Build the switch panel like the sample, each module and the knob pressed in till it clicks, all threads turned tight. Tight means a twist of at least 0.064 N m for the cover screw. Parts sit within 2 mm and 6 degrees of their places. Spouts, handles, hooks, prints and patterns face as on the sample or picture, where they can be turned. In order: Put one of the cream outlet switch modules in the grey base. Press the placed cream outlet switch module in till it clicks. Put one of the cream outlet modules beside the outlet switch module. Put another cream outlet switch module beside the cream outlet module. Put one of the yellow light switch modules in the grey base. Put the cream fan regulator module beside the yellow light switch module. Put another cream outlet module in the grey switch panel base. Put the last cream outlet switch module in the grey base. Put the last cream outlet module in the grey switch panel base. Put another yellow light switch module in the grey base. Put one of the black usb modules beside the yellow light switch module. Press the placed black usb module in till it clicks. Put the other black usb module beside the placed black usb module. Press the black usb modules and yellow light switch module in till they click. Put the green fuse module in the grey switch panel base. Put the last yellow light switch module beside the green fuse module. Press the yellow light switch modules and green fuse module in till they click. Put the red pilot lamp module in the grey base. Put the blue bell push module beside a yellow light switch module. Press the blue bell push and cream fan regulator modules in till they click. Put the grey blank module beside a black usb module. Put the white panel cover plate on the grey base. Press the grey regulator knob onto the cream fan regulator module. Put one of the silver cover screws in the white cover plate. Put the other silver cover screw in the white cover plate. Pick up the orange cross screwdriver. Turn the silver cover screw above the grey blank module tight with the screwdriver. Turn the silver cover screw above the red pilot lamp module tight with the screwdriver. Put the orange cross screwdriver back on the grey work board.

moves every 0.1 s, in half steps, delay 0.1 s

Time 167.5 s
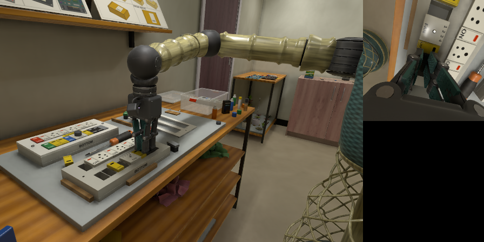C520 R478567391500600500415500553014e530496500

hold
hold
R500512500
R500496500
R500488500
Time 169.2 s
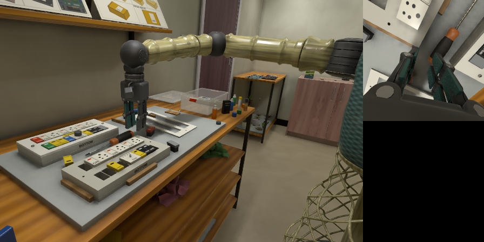C520 R462564430500600500405500533031e541496519

R462500599500486500500
R463500597502486501500e525508532
R463498597502486501500
R462500599502486501500
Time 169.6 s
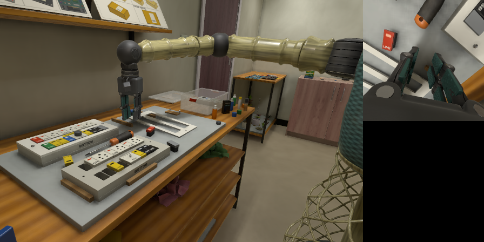C520 R454564452500600500402500521031e547497527

R463498597500486500500
R463498595500486500500
R465500591501486503500
R471502579501486503500e506506508
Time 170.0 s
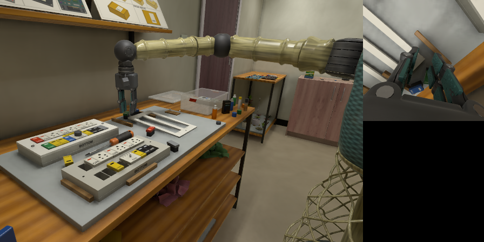C520 R445564473501600499401501511031e550497531

R477504562502486501500e506512506
R485508539502488501500e503510503
R492508523502492501500
R499506508502496501500
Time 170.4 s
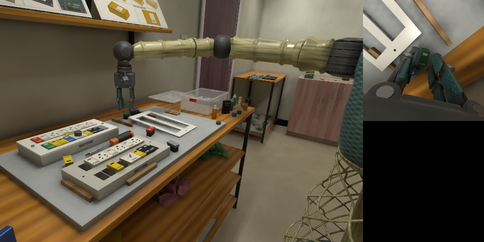C520 R440566485500600499400500501031e551499533

hold
R501498498
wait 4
R501498496
hold
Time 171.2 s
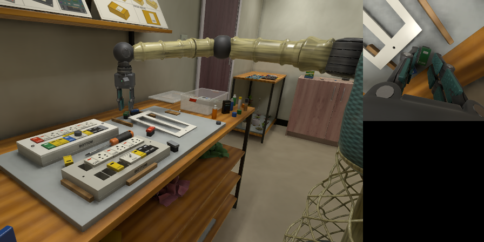C520 R440566486500600500400500500031e551499533

hold
hold
R501504498500498500500
R501510496
R501516496500498500500
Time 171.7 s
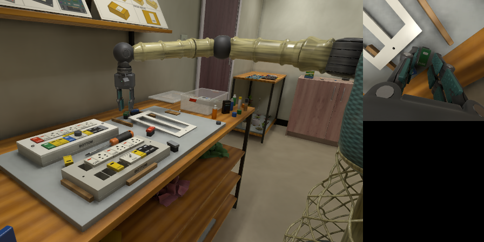C520 R440567486500600500400500499031e551499533

R501518498
R500516500
R500510500
hold
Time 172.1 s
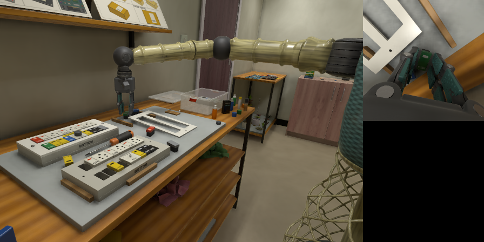C520 R440571486500600500400500499031e551501532

hold
R503498499500500500479
hold
R501498498
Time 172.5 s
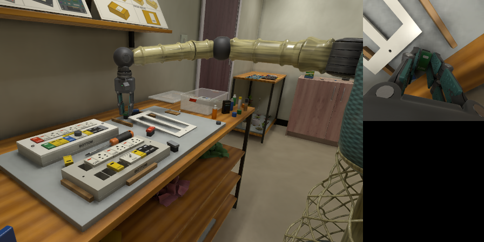C520 R440571486500600500400500499020e551501532

hold
hold
hold
R501486498
R501474498500502500500
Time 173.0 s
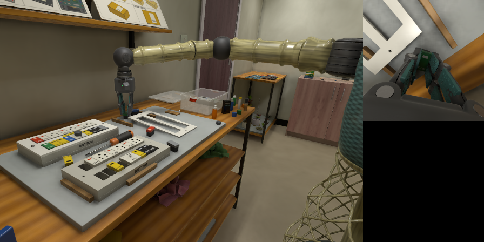C520 R440571486500600500400500499020e551501532

R503458491500508500500
R505450480500516500500
R504454463500526500500
R506468445500534500500
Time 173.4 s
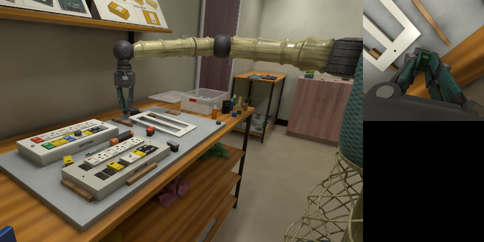C520 R441563484500600500400500505020e551498532

R509482429502536501500
R511494419500538500500
R511498413500538500500e479504474
R510498415500536500500e478500471
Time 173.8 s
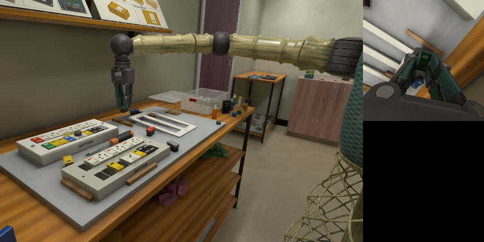C520 R442559469500600500405500532020e548495528

R513498413500536500500e475500468
R512498415500538500500e474496466
R513500413500538500500e474494464
R510500415500536500500e476498464
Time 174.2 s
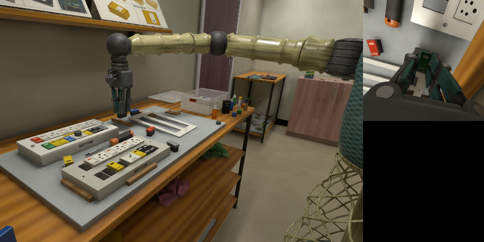C520 R445559451500600500418500557020e542495522

R510498415500536500500
R512498415500538500500
R513500413499538502500
R511498413499536502500
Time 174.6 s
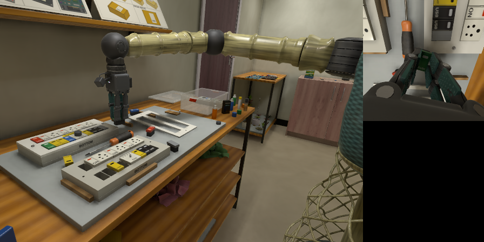C520 R447559432500600500437500578020e537494513

R512498415500536500500
R512498415498538499500
R512498415498538499500
R510498415500536500500e478500448
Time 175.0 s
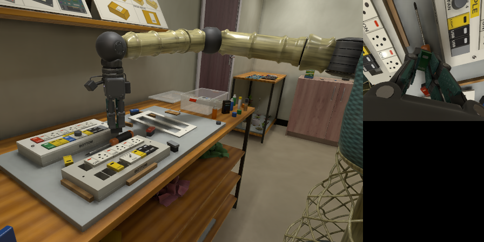C520 R450559413500600500462500592020e531493502

R510498415499536502500e476502445
R512500415499538502500e478502446
R512498415500538500500
R512498415500536500500
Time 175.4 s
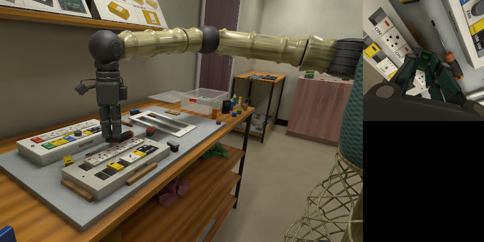C520 R452559395500600500489500599020e526493490

R510498415499536502500
R512498415499536502500
R511498417500538500500
R510500421500538500500
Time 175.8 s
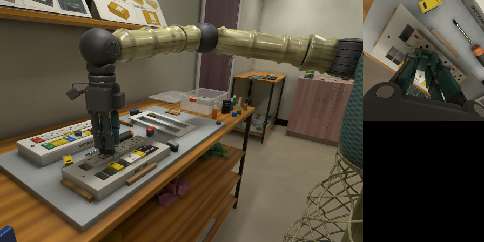C520 R455559376500600500517500599020e522491476

R509500431500536500500e489506446
R507500448500536500500
R505504466500530500500
R503508480499520502500
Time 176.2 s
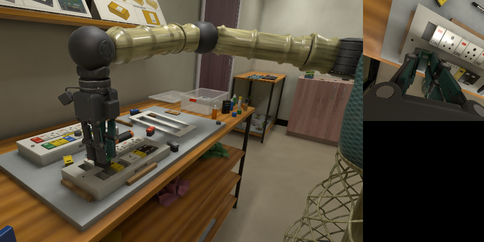C520 R457559361500600500544500590020e519492464

R501506490499510502500
hold
hold
hold
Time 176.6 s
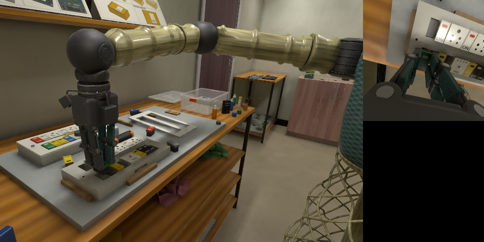C520 R457560359499600500553501585020e519492462

hold
hold
R501500503
hold
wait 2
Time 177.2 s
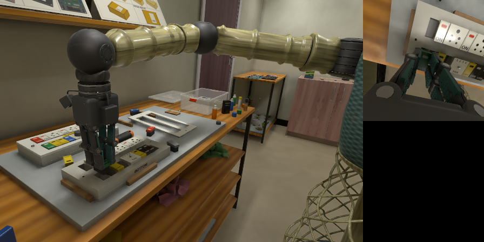C520 R457560359500600500553501585020e519492462

R501504498
R501510498
R501514498
R501514498
R500516500
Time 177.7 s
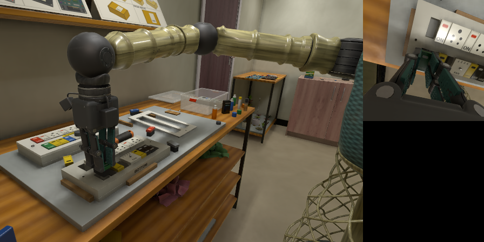C520 R457562359500600500553500585020e519493462

R500518500
R502514501
hold
hold
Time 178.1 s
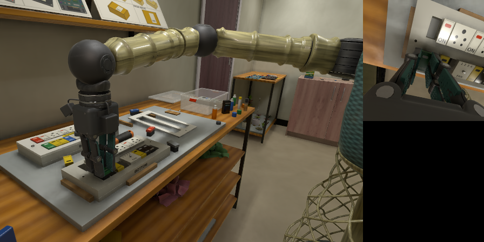C520 R457565359499600499553501585019e519494462

R500516500
R500528500
R500534500
R501534503
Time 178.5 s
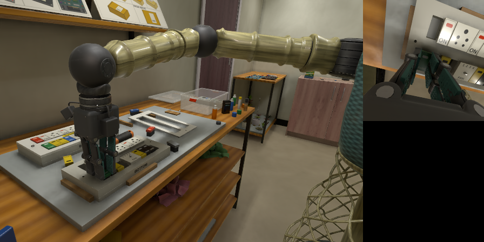C520 R457567358499600499553501585019e519495462

R501536503
R499530502503500499500
hold
hold
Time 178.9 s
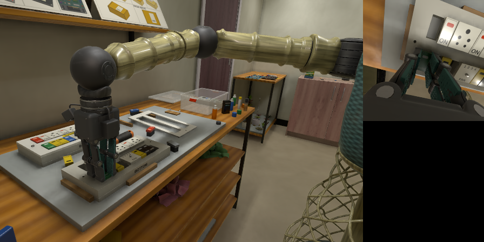C520 R457568359499600498553502585019e519496462

R500514500
R500500500503500499510
R500498500503500499507
hold
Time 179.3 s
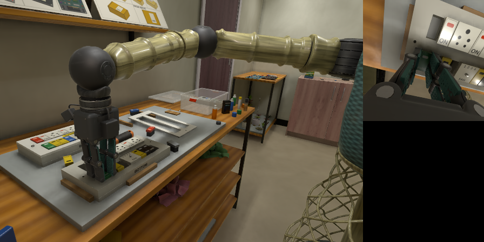C520 R457568359500600499553501585028e519495462

hold
R500496500
R500486500
R500478500500502500504
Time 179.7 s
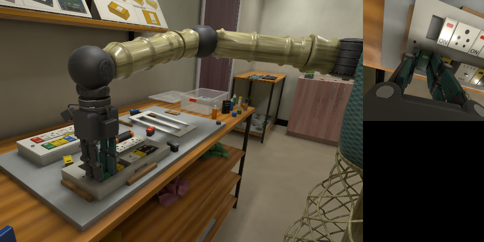C520 R457568359500600500553500585027e519495461

R494480504500506500500
R484490509500510500500
R468498521500514500500
R454500531500518500500
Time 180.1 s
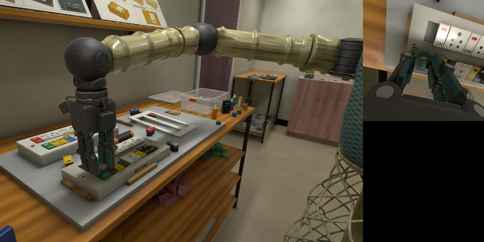C520 R454564360500600500557500582031e519493462

R440500539502522501500
R430500544502524501500
R425500546500522500500e499512489
R429500546499522502500e498516489
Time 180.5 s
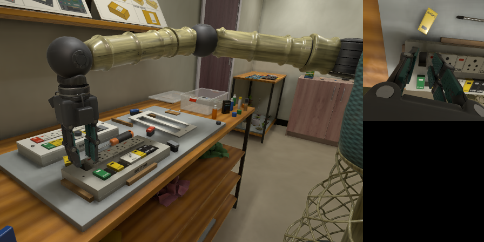C520 R440564369501600500570499571031e519494460

R440502539501522503500
R454504529501520503500
R471508518501516503500
R483510511500512500500
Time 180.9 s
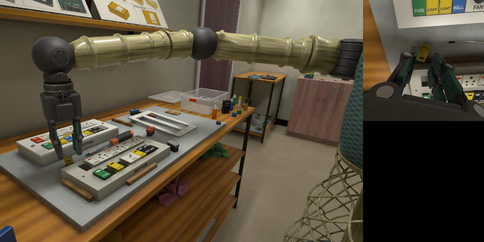C520 R428565377500600500581500559031e518497457

R492506506500508500500
hold
hold
hold
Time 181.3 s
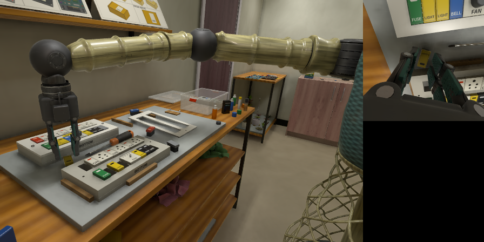C520 R426566378500600500583500555031e518498456

R503506497
R505514498
R503518497
R501518498
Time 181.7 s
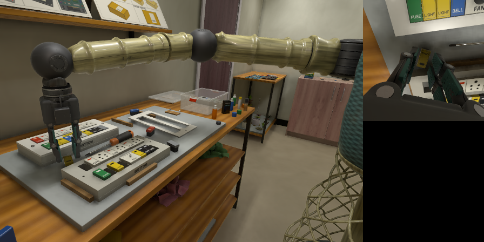C520 R427568378500600500583500555031e518498456

R501514498
R500510500
hold
hold
